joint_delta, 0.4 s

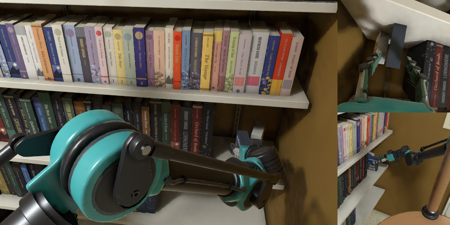R joints -93 66 128 51 54 -65, 4 920 96, -66 56 -51, -65 -76 0, 70. Camera 456 271 722, -68 50 -54, 60 80 0

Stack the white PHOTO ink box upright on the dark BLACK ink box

R484434515499386555500
